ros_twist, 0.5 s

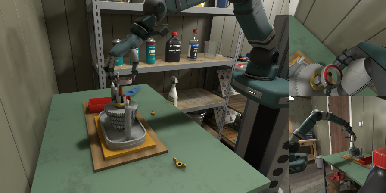R 720 209 1014, 0 0 -100, 96 28 0, 47, tips 15 16 124, 24 78 125, 6 78 125. Camera 716 764 1176, -11 -92 -38, -99 12 1

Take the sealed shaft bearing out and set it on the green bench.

twist: {linear: {x: -0.170, y: -0.063, z: -0.078}, angular: {x: 0.00, y: 0.00, z: -0.02}}
gripper: {position: 0.032}
thumb: {thumb_x: 0.000, thumb_y: 0.000, thumb_z: 0.000}
index: {index_x: 0.000, index_y: 0.000, index_z: 0.000}
middle: {middle_x: 0.000, middle_y: 0.000, middle_z: 0.000}
